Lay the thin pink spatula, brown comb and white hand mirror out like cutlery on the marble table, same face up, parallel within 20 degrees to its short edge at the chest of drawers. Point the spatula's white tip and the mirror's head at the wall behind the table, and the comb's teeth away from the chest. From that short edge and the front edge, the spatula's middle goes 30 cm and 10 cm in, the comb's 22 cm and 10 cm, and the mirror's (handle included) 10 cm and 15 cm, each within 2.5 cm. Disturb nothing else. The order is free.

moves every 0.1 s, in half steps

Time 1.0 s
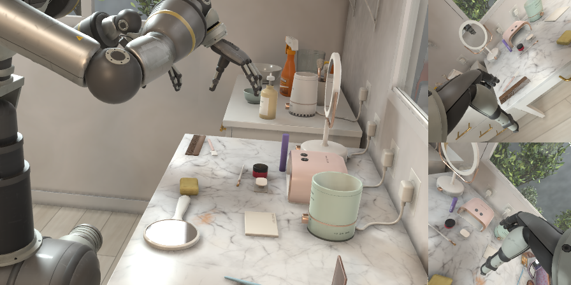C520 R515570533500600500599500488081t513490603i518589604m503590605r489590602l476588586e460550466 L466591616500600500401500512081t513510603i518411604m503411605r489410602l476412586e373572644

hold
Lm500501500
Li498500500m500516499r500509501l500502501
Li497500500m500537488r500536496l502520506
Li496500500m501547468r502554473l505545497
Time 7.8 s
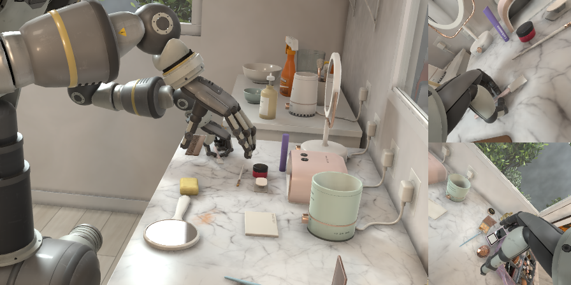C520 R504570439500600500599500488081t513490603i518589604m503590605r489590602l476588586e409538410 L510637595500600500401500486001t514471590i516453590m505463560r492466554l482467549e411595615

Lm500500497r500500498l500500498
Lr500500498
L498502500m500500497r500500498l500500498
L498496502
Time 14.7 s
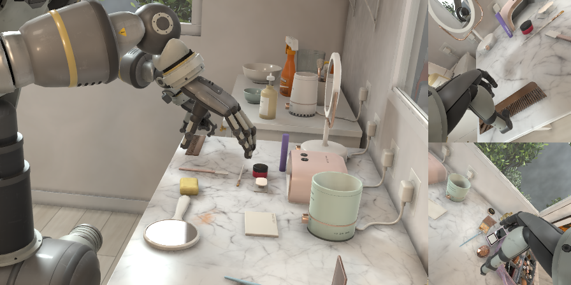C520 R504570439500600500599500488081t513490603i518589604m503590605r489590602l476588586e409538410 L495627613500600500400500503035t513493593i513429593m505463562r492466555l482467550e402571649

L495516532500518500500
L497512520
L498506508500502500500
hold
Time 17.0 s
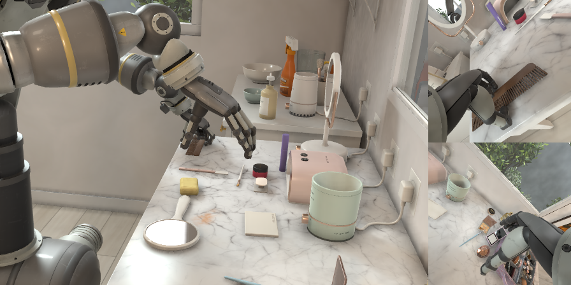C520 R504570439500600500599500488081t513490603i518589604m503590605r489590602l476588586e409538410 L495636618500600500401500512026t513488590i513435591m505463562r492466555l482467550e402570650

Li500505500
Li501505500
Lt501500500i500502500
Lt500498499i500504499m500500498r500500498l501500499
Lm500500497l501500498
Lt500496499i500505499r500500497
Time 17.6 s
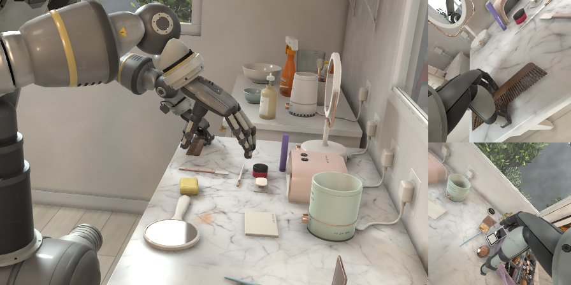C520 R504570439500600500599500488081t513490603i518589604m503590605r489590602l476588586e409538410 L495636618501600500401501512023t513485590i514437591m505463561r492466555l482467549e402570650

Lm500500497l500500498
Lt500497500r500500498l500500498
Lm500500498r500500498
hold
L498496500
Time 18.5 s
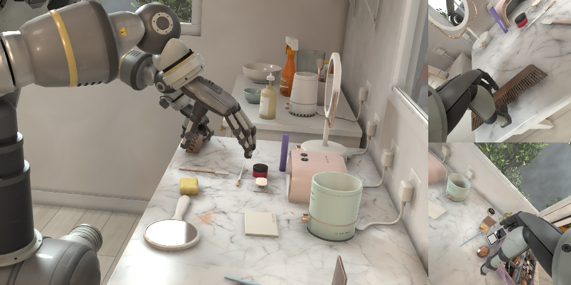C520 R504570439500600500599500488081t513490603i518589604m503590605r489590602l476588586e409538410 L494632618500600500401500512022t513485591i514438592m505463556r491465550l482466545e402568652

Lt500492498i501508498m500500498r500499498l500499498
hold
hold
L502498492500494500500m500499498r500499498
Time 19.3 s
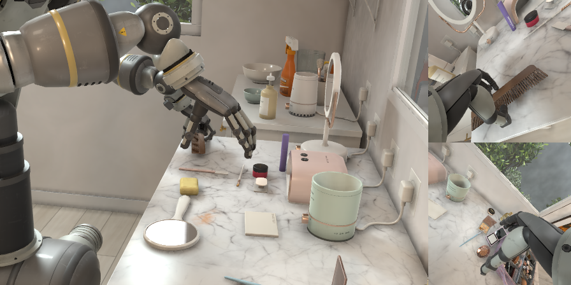C520 R504570439500600500599500488081t513490603i518589604m503590605r489590602l476588586e409538410 L495631614500600500400500495023t513485591i514438592m505462553r492464547l482465543e401575646

L505500480500462500500e505544456
L505500482500464500500
L505500480500464500500
L505498480500464500500
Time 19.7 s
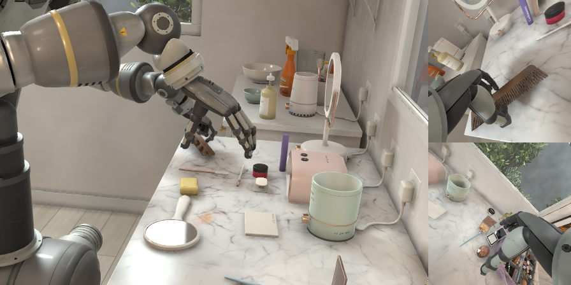C520 R504570439500600500599500488081t513490603i518589604m503590605r489590602l476588586e409538410 L497631608500600500407500464023t513485591i514438592m505462553r492464547l482465543e402585635

L505500480500464500500
L505502480500464500500
L505502478500464500500
L505500480502464500500
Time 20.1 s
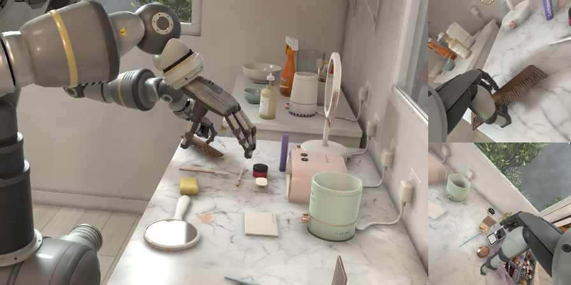C520 R504570439500600500599500488081t513490603i518589604m503590605r489590602l476588586e409538410 L498631604500600500421500439023t513485591i514438592m505462553r492464547l482465543e405592623

L505500480502464502500
L503500480500464502500
L505500480500464500500
L505500480500464500500
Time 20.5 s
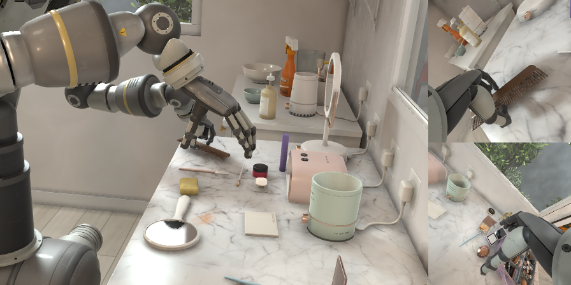C520 R504570439500600500599500488081t513490603i518589604m503590605r489590602l476588586e409538410 L499631600500600500438500422023t513485591i514438592m505462553r492464547l482465543e410597611

L505500480500464500500e527508457
L505500480500464500500
L505500480500466500500
L505500480500466500500
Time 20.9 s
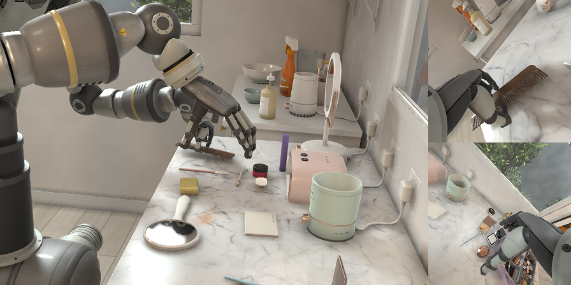C520 R504570439500600500599500488081t513490603i518589604m503590605r489590602l476588586e409538410 L500631596500600500462500408023t513485591i514438592m505462553r492464547l482465543e416598601

L505502480500464500500
L507504472502466500500
L507508466502472500500
L507518470500484500500
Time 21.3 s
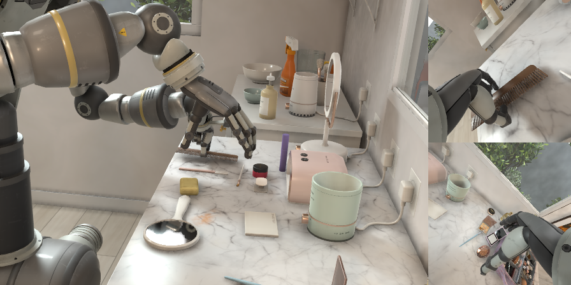C520 R504570439500600500599500488081t513490603i518589604m503590605r489590602l476588586e409538410 L502633589500600500488500401023t513485591i514438592m505462553r492464547l482465543e422598590

L505524478
L504520488
L502512496
hold
hold
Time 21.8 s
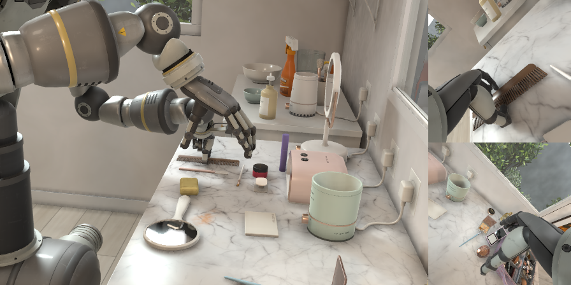C520 R504570439500600500599500488081t513490603i518589604m503590605r489590602l476588586e409538410 L502636586501600500488500401023t513485591i514438592m505462553r492464547l482465543e423598587

Lt501494498i501506498
L500502500t500498500i500502500
Lt500501500i500499500
hold
Lt500502500
Li500498500
L498492500t499503500i499496500
L498480500t499504500i499494500m500501503r500501502l500500501
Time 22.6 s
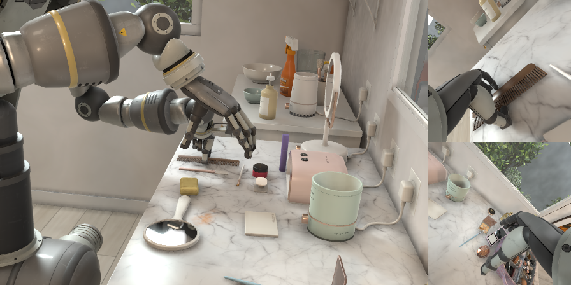C520 R504570439500600500599500488081t513490603i518589604m503590605r489590602l476588586e409538410 L502635586500600500488500401026t513487591i513435592m505462553r492464547l482465543e423598587

L498458490498504500500m500501506r500502503l500500503
L497442476498510500500t501502500m500501506r500502505l500501503e506496504
L493454454498520498500m500500505r500501503l501503503
L490476438496532496500m500500503l501502503
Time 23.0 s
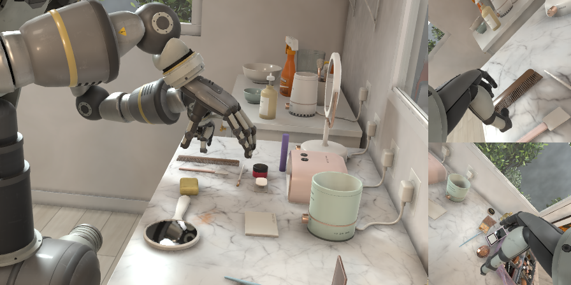C520 R504569439500600500599500488081t513490603i518589604m503590605r489590602l476588586e409538410 L501625581501600499480499402031t513491591i513431592m505463560r492466552l482466547e423598587

L488492432494536496500m500500502r500500502l501501503
L488498434494536496500m500500502
L488502434494538496500r500500502
L488500434494538494500r500500502e486504504
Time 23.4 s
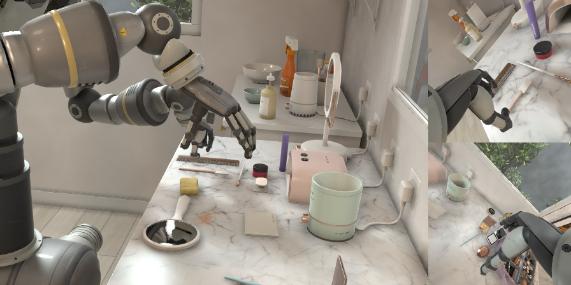C520 R504570439500600500599500488081t513490603i518589604m503590605r489590602l476588586e409538410 L499624568503600495456496410031t513491591i513431592m505463562r492466553l482468549e419599586

L488500436494536496500
L490500436494536496500
L490500434494538496500
L488500434494538496500
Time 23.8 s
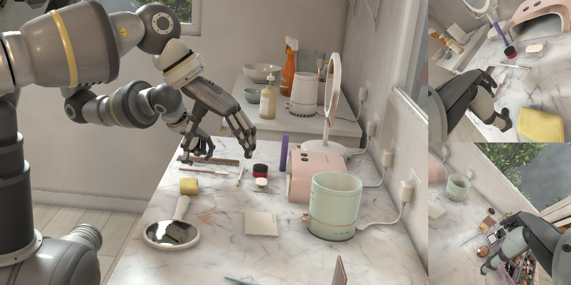C520 R504570439500600500599500488081t513490603i518589604m503590605r489590602l476588586e409538410 L496624551504599489430494429031t513491591i513431592m505463563r492466555l482468550e416600586

L488500436494536494500e502500510
L490500436494536494500e521494527
L492500436494536496500e535488535
L490500436494536496500e543484533
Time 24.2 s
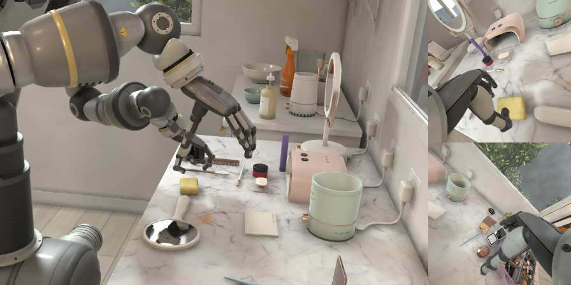C520 R504570439500600500599500488081t513490603i518589604m503590605r489590602l476588586e409538410 L494624536503599484412495452031t513491591i513431592m505463563r492466555l482468550e420599591

L488502436494538496500e539486525
L490502436494538496500e526490509
L490500436494536496500e516494495
L488500436494536496500e514496490
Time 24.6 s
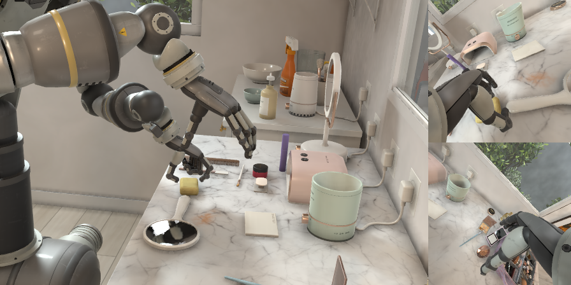C520 R504570439500600500599500488081t513490603i518589604m503590605r489590602l476588586e409538410 L492625524501598479403496476031t513491591i513431592m505463563r492466555l482468550e426596593

L490502434494538496500e514496490
L490508436494536496500e516494487
L490516436496530496500
L490522438496524498500
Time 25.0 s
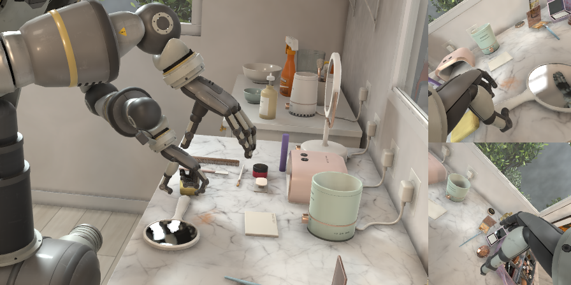C520 R504570439500600500599500488081t513490603i518589604m503590605r489590602l476588586e409538410 L489626509498597476400499503031t513491591i513431592m505463563r492466555l482468550e430595589

L493520456496514498500
L497514476
L498506490500500500500
hold
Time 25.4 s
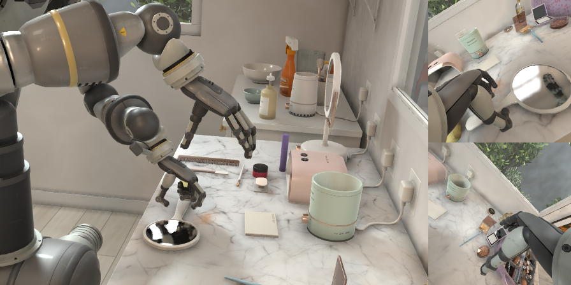C520 R504570439500600500599500488081t513490603i518589604m503590605r489590602l476588586e409538410 L488630500497597474401500512031t513491591i513431592m505463563r492466555l482468550e430595586

L500500500
hold
L500502500
L500510502
L500518502
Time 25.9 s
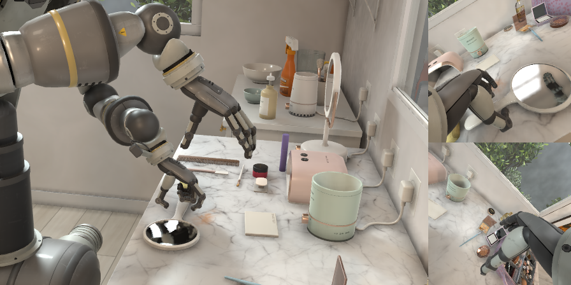C520 R504570439500600500599500488081t513490603i518589604m503590605r489590602l476588586e409538410 L488631501497597474401500512031t513491591i513431592m505463563r492466555l482468550e430595586

L500528502
L500532500
L500524500
L500512500
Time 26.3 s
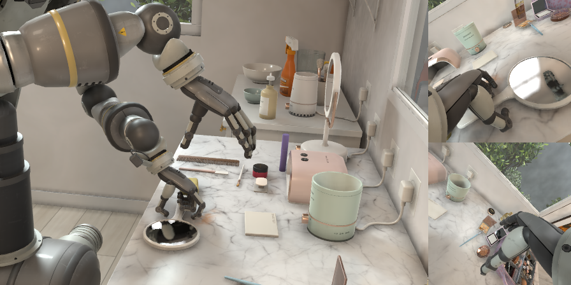C520 R504570439500600500599500488081t513490603i518589604m503590605r489590602l476588586e409538410 L488636501497597474401500512031t513491591i513431592m505463563r492466555l482468550e428596585

hold
hold
Lt499499500i500501500
Lt500495500i501505500
hold
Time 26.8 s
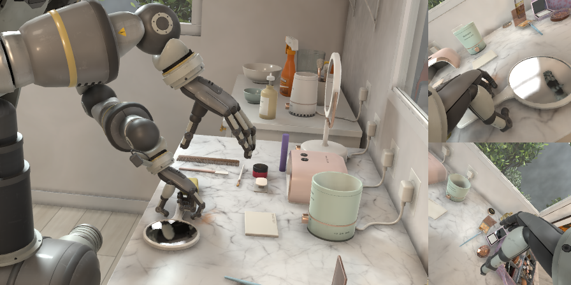C520 R504570439500600500599500488081t513490603i518589604m503590605r489590602l476588586e409538410 L488636501497597474401500512030t513490591i513432592m505463563r492466555l482468550e428596585

L500508500t500496500i501505500
Lt500494500i500505500
Li500505500
Li500505500
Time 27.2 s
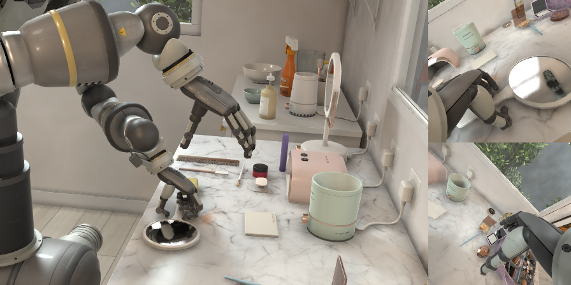C520 R504570439500600500599500488081t513490603i518589604m503590605r489590602l476588586e409538410 L488636501497597474401500512024t513487591i514439592m505463563r492466555l482468550e428596585

Lt500496500i500505500
Li501505500
Lt500497500i501505500
Lt500496500i501505500
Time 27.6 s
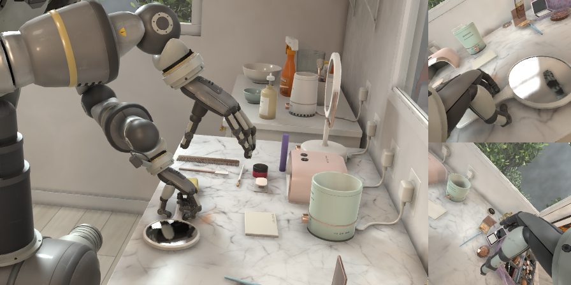C520 R504570439500600500599500488081t513490603i518589604m503590605r489590602l476588586e409538410 L488636501497597474401500512017t514484590i515445591m505463563r492466555l482468550e428596585

Lt500495500i500505500
Lt500495500i500505500
Li500505500
Lt500496500i500505500
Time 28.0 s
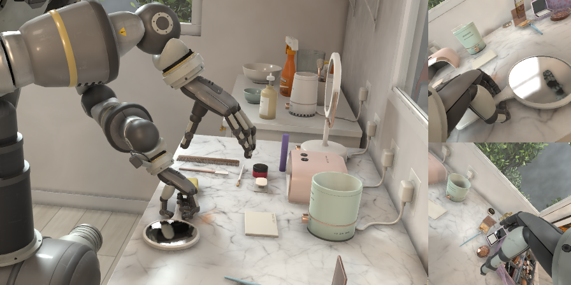C520 R504570439500600500599500488081t513490603i518589604m503590605r489590602l476588586e409538410 L488637501497597474401500512010t514479590i515450591m505463563r492466555l482468550e428596585

Lt500496499i501504498
Lt501486495i503513492m500500498r500500498l500499499
Lt502478488i505520484m500500497l500500498
Lt503476486i506523481r500500497
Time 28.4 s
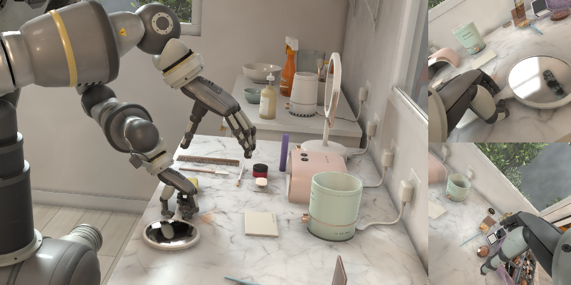C520 R504570439500600500599500488081t513490603i518589604m503590605r489590602l476588586e409538410 L488637501497597474401500512005t515475589i515451591m505463560r492466553l482467548e428596585

Lt503475485i506524481m500500497l501500498
Li506524482r500500498l501499498
Lm500500497r500500498
Lr500500498l500500498
L502502502
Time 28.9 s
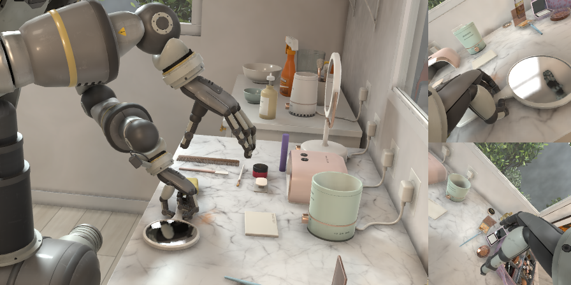C520 R504570439500600500599500488081t513490603i518589604m503590605r489590602l476588586e409538410 L488637501497597474401500512005t515474590i515450591m506463557r492466551l483467546e428596585

L502496502m500500498r500500498l500500498
L502486500
L500470500t503478486i506524481m500500498r500499498
L498458500t502482490i505521486m500500498l500499499e512494506
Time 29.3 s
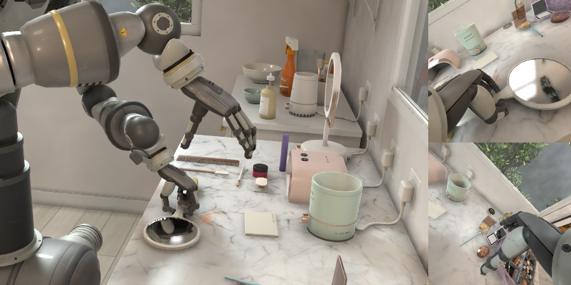C520 R504570439500600500599500488081t513490603i518589604m503590605r489590602l476588586e409538410 L488635501497597475401500512005t514474590i515450592m506463555r492466549l482467544e428596585

L500460500t502487493i504517490m500500498r500499498l500499498
L502466500t502486492i504518489m500499498l500499499
L500480500t502483490i505520486r499499499
Lt502480488i505522483l500499500
